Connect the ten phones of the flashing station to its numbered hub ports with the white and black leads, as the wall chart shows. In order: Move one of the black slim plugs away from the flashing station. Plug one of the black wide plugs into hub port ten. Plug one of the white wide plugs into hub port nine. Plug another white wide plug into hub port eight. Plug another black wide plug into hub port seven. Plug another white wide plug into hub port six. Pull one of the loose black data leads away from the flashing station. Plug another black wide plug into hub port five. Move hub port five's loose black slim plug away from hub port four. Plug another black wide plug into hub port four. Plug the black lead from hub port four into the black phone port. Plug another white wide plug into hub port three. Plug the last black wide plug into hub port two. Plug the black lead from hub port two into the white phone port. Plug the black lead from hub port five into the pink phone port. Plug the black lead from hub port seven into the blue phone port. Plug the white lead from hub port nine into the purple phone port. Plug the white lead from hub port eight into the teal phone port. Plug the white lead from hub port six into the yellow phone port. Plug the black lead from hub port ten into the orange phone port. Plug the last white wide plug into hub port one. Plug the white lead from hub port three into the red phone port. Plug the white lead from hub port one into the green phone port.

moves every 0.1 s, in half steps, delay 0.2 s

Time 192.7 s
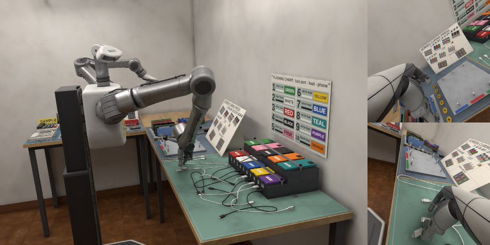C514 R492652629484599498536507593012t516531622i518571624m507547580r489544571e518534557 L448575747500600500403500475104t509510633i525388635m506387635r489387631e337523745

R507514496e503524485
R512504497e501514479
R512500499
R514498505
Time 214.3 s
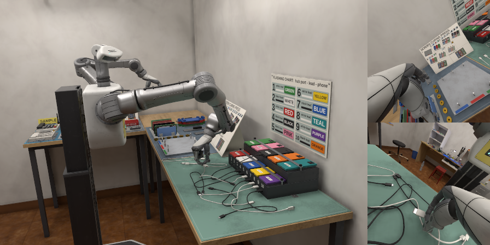C514 R519646613507599489410502457000t518544623i520557624m507549568r489547561e520542570 L448575747500600500403500475104t509510633i525388635m506387635r489387631e337523745

R544498485498414499500
R543498484498414499500
R546500485498414499500e490468519
R548504486500418498500e495482505
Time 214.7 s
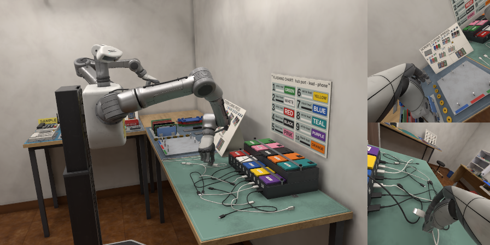C514 R530646610513599496460502408000t518544623i520557624m507549568r489547561e519538578 L448575747500600500403500475104t509510633i525388635m506387635r489387631e337523745

R559516496500438498500e505516488
R568528502500460498500
R561530506500478498500
R539522507
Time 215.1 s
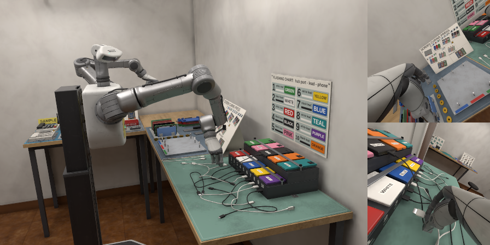C514 R541648608513599503511501401000t518544623i520557624m507549568r489547561e518535578 L448575747500600500403500475104t509510633i525388635m506387635r489387631e337523745

R517512504
Rt501508496i500493496
Rt501506498i500495498
Rt501505498i500496498m500499502r500499501
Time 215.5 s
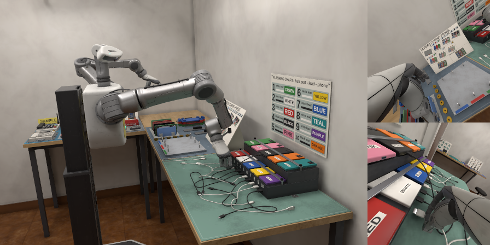C514 R549652610513599503518501402000t518544623i520557624m507549568r489547561e519541579 L448575748500600500403500475104t509510633i525388635m506387635r489387631e337523745

Rm500499503r500499502
Rr500499503
hold
hold
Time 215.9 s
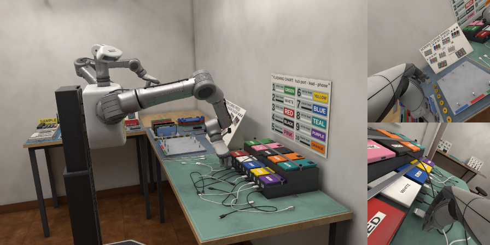C514 R549652610514599504518501402000t518544623i519557624m507548570r489546562e519541579 L448575747500600500403500475104t509510633i525388635m506387635r489387631e337523745

R501498496513500501500
R505498495525498502500
R504498493530498505500i501495498m500500501
R504498493528498504500t501506497
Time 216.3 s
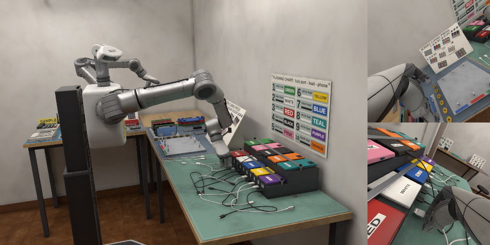C514 R549652610513599509518507402000t518544623i519557624m507548571r489546564e519540577 L448575748500600500403500475104t509510633i525388635m506387635r489387631e337523745

R505498497517500502500t501507497i501494497m500500499r500500499
R506498499t501508497i501493497m500500498r500500498
R506498501502500501500t501506497i501494497
R506498501t501505498i501496498
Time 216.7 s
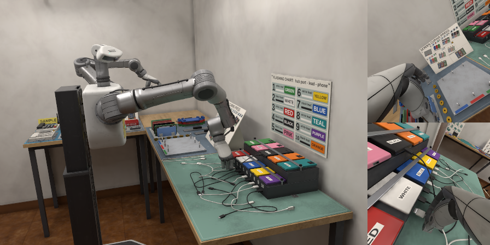C514 R551652610511596525518523404000t518544623i519557624m507548571r489546563e520539565 L448575747500600500403500475104t509510633i525388635m506387635r489387631e337523745

R508498498m499500501r500500501
R508500498t501507497i501495497
R506500501t501507497i501494497
R504498501t501508497i501493497m500500499r500500499
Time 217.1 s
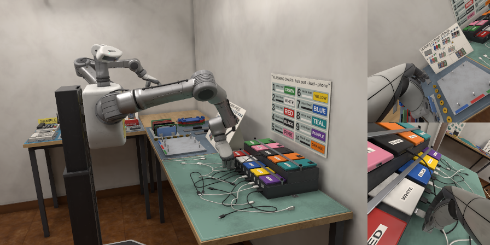C514 R552652610510596525518523404000t518544623i520558624m507548570r489546562e520540564 L448575747500600500403500475104t509510633i525388635m506387635r489387631e337523745

Rt501509496i501492496r500501498
Rt501510496i501491495m500501498
Rt501510496i502491495
Rt501510496
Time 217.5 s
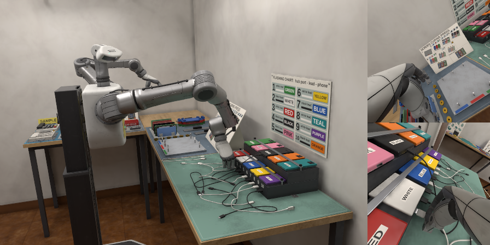C514 R552652610510596525518523404000t518544623i519558624m507548570r489546561e520540565 L448575747500600500403500475104t509510633i525388635m506387635r489387631e337523745

Rt501510496m500500499r500500499
hold
hold
R508498500
